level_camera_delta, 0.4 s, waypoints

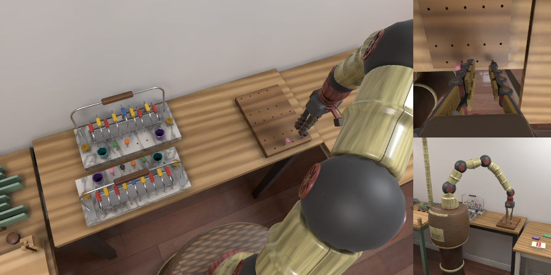R 441 907 523, -1 100 0, 91 1 41, 24. Base. Camera 1005, 9 89 45, 99 -10 0

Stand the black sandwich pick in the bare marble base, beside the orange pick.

R528518503500500499500 B500500500
